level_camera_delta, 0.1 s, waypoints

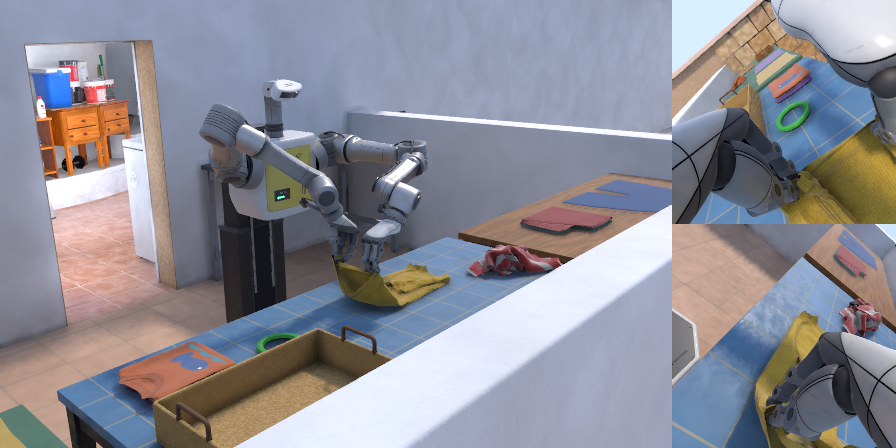R -6 667 1929, -11 99 -11, 70 16 70, 0, tips 17 40 135, 26 52 135, 3 52 136, -11 49 131. L 86 667 1825, -11 99 -12, 70 16 70, 0, tips 17 -42 135, 26 -55 136, 7 -56 136, -11 -52 131. Base. Camera 810, -1 28 96, 100 3 0

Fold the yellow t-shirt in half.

R527478525501500499501t506541479i492478489m503488493r500502500 L527478526501500499500t505462479i493523489m499513493r500499500 B500500500
